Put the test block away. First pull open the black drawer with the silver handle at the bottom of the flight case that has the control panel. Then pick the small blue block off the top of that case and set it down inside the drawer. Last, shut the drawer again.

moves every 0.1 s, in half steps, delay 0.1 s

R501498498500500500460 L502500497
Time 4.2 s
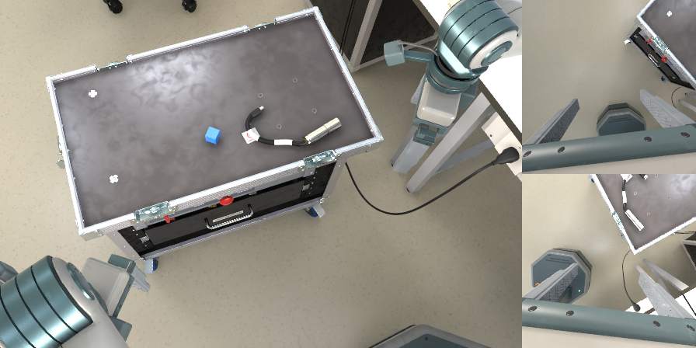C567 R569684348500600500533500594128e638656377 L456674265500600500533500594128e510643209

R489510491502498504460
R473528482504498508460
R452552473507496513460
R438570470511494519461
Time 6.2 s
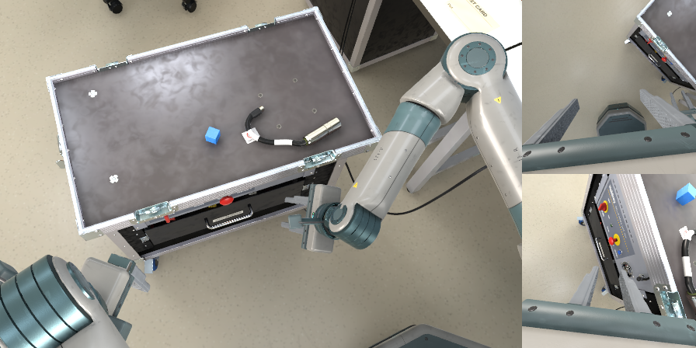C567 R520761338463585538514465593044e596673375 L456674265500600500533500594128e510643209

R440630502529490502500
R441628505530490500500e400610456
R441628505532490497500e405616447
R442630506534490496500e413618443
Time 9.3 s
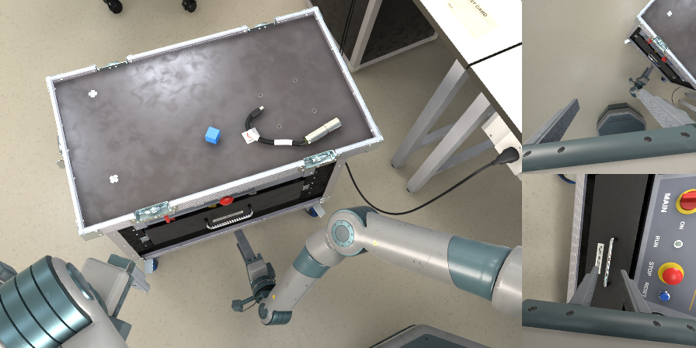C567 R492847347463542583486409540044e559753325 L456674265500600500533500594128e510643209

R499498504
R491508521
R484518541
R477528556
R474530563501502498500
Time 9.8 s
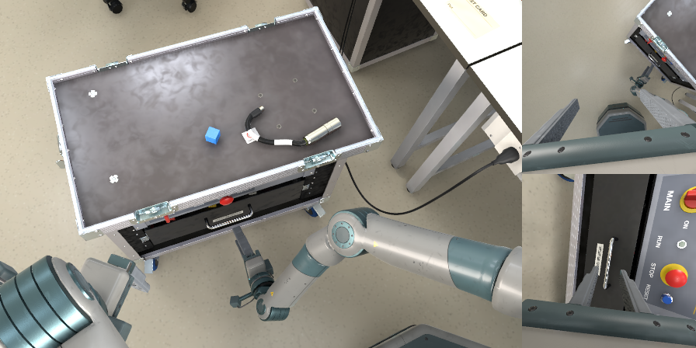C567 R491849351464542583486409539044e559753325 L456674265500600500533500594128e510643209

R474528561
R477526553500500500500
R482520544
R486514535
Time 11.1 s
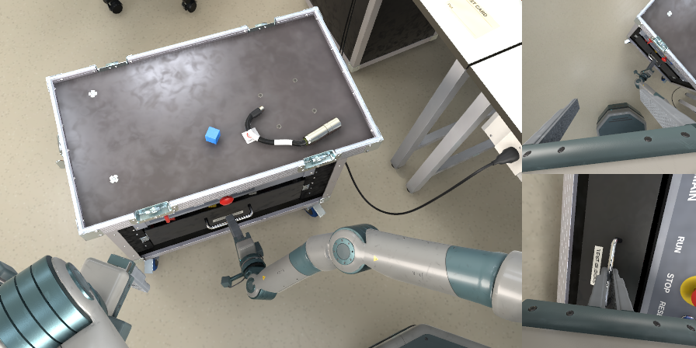C567 R485856365464542584486409539010e561760317 L456674265500600500533500594128e510643209

R502494497
R505494486
R511494473
R517494455
R523494437e494496495
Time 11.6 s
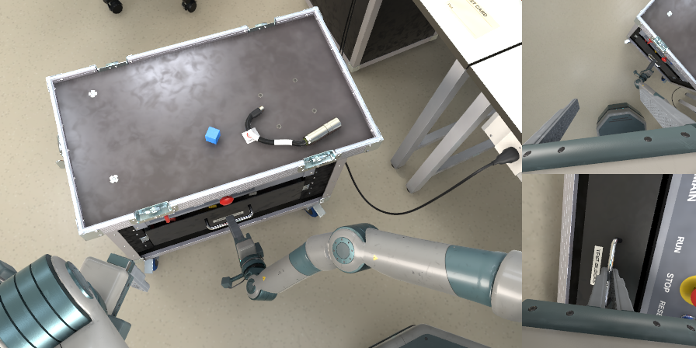C567 R485856364464542583486409539010e561760318 L456675265500600500533500594128e510643209

R529494419
R531494413
R534494400
R537494390
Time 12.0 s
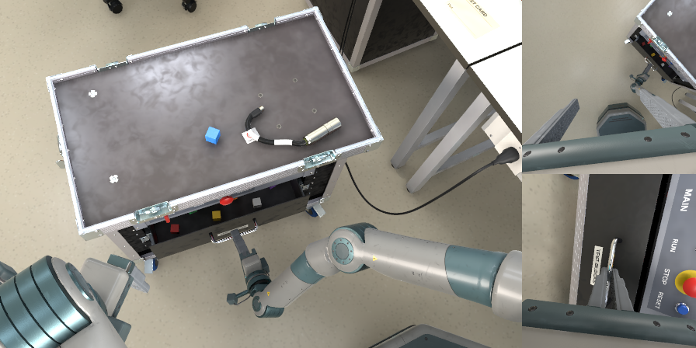C567 R489856351464542583486409539010e560759318 L456674264500600500533500594128e510643209

R541494380
R543494379e492516458
R540494382e491516455
R538494391e491516453
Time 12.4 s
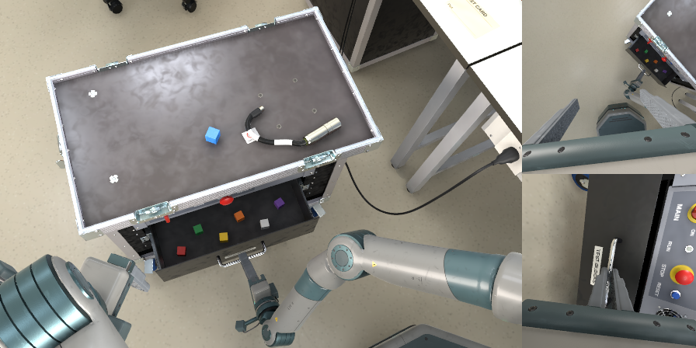C567 R496856333464542583486409540010e560761314 L456674265500600500533500594128e510643209

R536494401
R531494413
R525494428
R521494443
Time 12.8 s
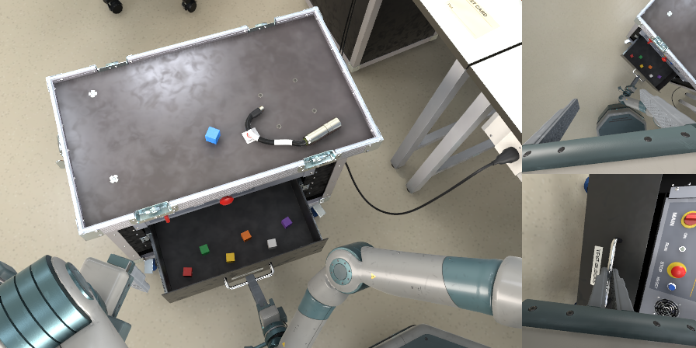C567 R501856318464542583486409540010e559763307 L456674265500600500533500594128e510643209

R514494463
hold
hold
hold
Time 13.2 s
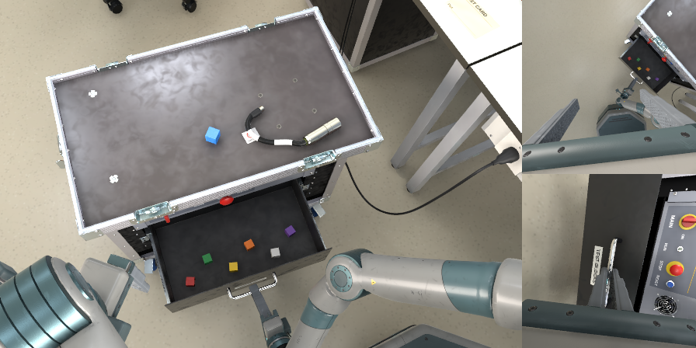C567 R503856312464542583486409540010e559765304 L456674265500600500533500594128e510643209

R500498500500500500500
hold
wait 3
R500498500500500500534
hold
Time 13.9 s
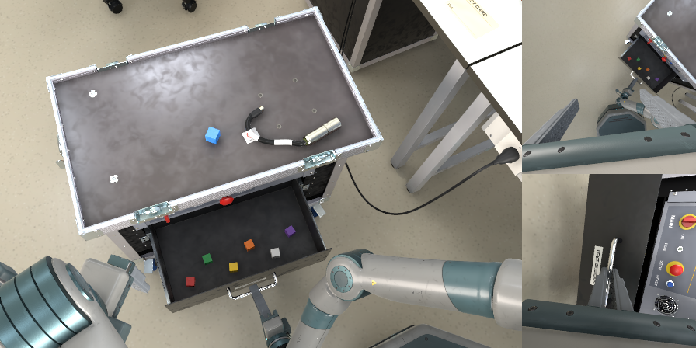C567 R503856312464542583486409539010e559765304 L456674264500600500533500594128e510643209

hold
hold
R505492491
R512480474
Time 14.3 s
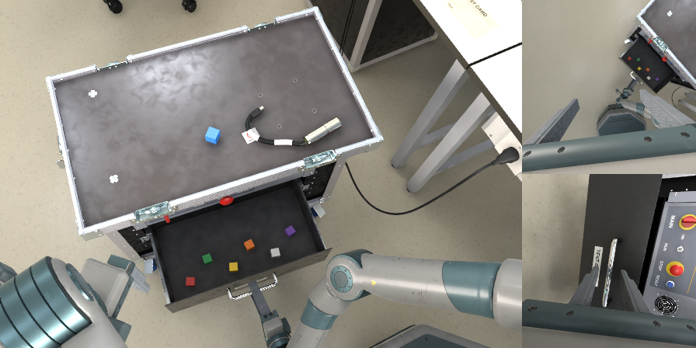C567 R503856312464542583486409540044e559765304 L456674264500600500533500594128e510643209

R518464456499502502500
R523448444494504501500
R515428451486506502500
R497406480479510501500e476440565
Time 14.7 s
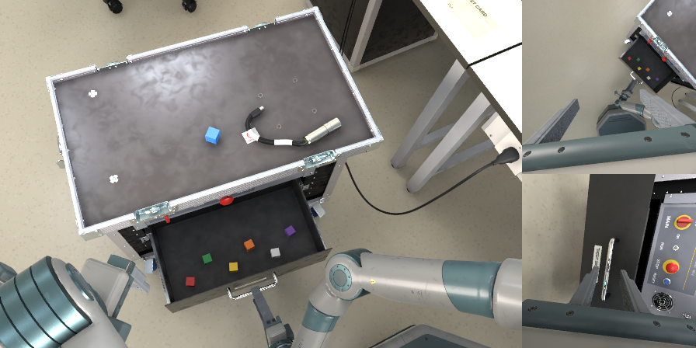C567 R505852306464543583486410541044e558764304 L456674264500600500533500594128e510643209

R477388510470512502500e474418593
R464376533468514503500e480404608
R461372541465514503500e489400613
R466366542466514504500e498402607
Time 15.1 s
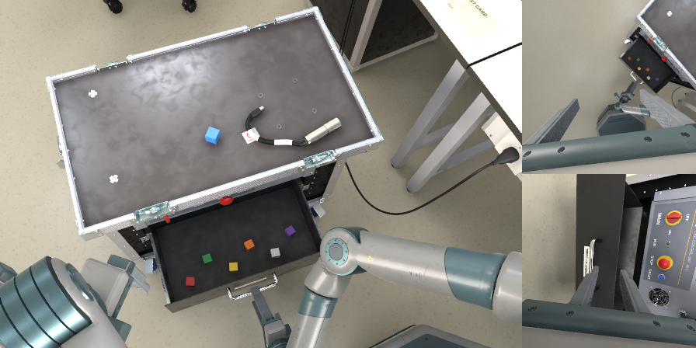C567 R504836305468554578490416554044e554753317 L456674264500600500533500594128e510643209

R470362535466514504500e506404600
R477360530466512504500e512408593
R482358527469512504500e517412583
R485358523469514504500e520416576
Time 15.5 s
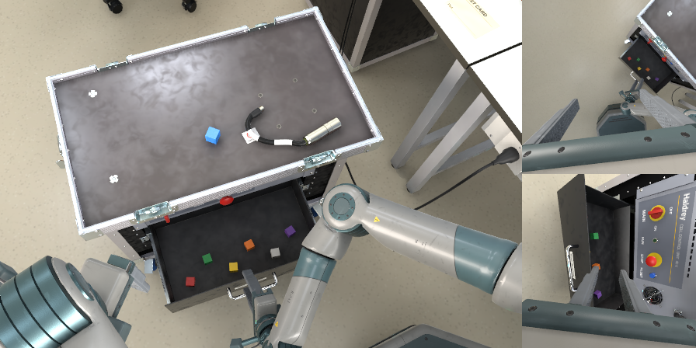C567 R498815311472568568496428570044e555737334 L456674264500600500533500594128e510643209

R487356520469514504500e519416567
R488354519471514505500e515408559
R492354517472512504500e513394555
R493354515472512504500e514382551
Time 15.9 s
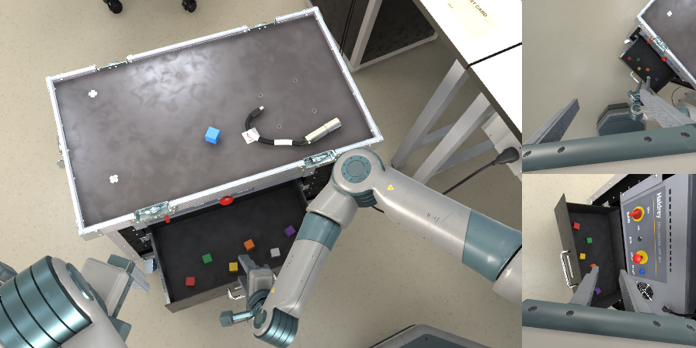C567 R496793315475578557502442581044e558723346 L456674265500600500533500594128e510643209

R493354515472514504500e516378545
R492352517472514504500e524390544
R493354522474514505500e531404542
R491356531474512505500
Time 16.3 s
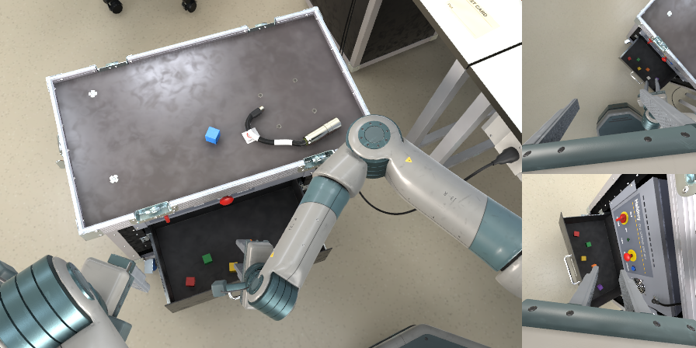C567 R495770317477586546510455589044e560704354 L456674265500600500533500594128e510643209

R487362543474512505500
R485366556476512505500
R481376571476512505500
R477388586478512506500
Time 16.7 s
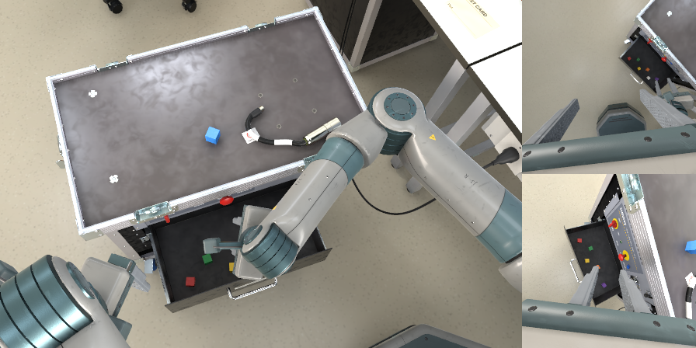C567 R493748324477591534517469594044e567692361 L456674265500600500533500594128e510643210

R476402600478512506500
R474418613479512504500
R470434621481512505500e533478520
R469450625481512505500e526482515
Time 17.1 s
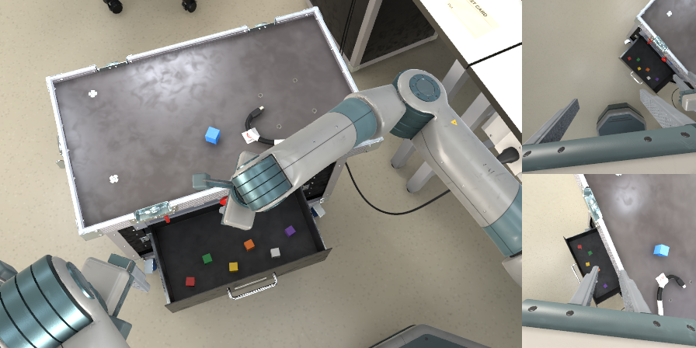C567 R488731339477594524523481595044e574686366 L456674265500600500533500594128e510643210

R472464622484512505500
R474478616486510505500
R475486605488510506500
R478492594491508505500
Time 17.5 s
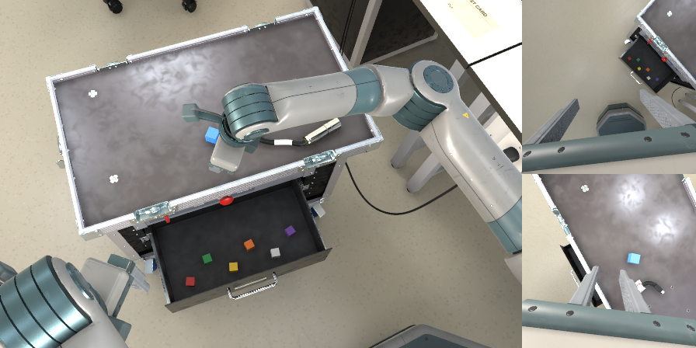C567 R483725358477596515530492595044e578684368 L456674265500600500533500594128e510643209

R481496581492508504500
R485500569495506504500
R488502551496506502500
R494500531
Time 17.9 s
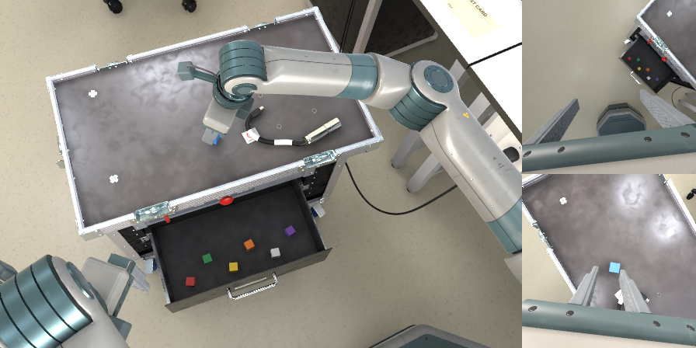C567 R480724373476596510534499594044e578684368 L456674265500600500533500594128e510643209

hold
hold
hold
hold
hold
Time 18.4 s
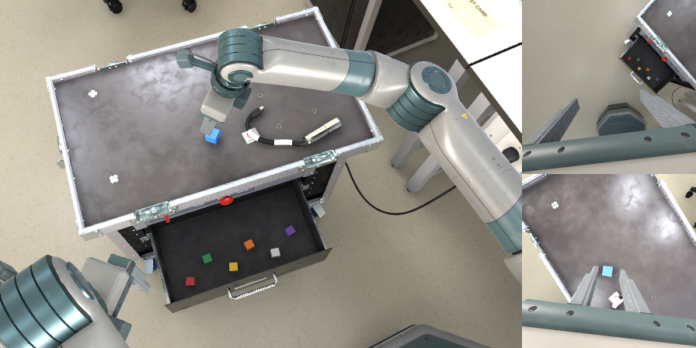C567 R479725377475596510535500594044e577684367 L456674265500600500533500594128e510643209

hold
R501496496
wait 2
R499518494500498503500
R500540493
R499558494
R500562497e502530504
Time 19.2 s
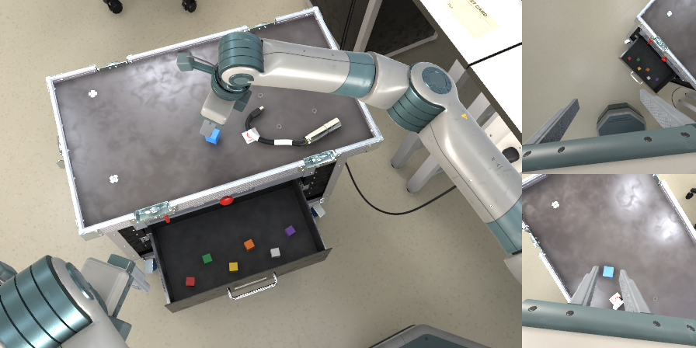C567 R479727376474596510535500594044e578686368 L456674265500600500533500594128e510643209

R497556500e502526501
R497550500e504522501
R498542499
R498534499
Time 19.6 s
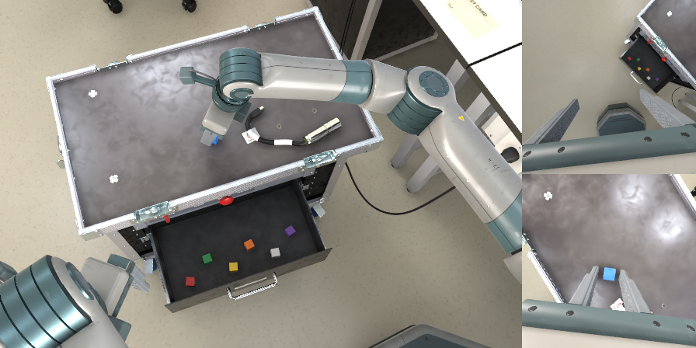C567 R478737376474596510535500594044e579690369 L456674265500600500533500594128e510643209

hold
R500508497
hold
hold
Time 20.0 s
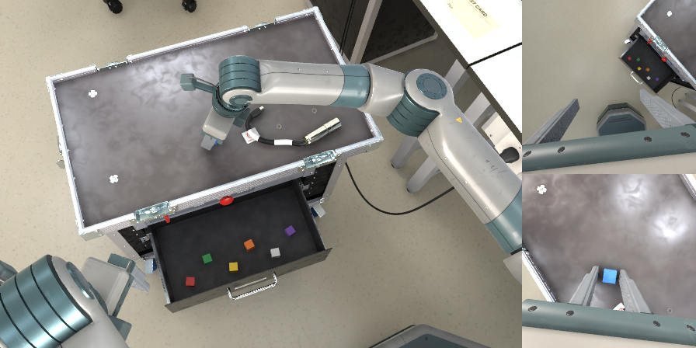C567 R478741376474596510535500594044e579692369 L456674265500600500533500594128e510643209

hold
R501498498499500502460
R501498498499500502460
R501496498500500500471
hold
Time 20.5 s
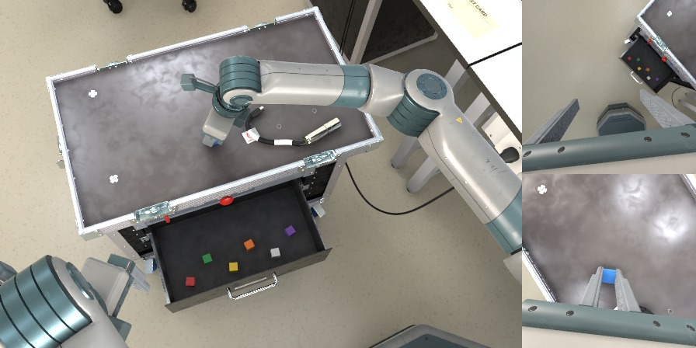C567 R478741376474596509535500594024e579692369 L456674265500600500533500594128e510643209

R501488498
R503474500
R503454500
R506438499
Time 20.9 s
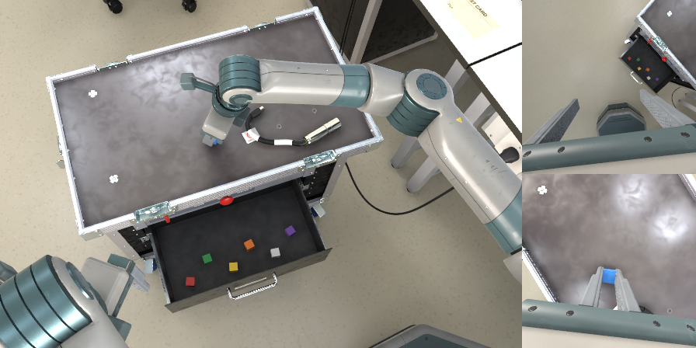C567 R478740376474596509535500594024e579691369 L456674265500600500533500594128e510643209

R507428498
R508428496
R508440496500502500500
R505462496
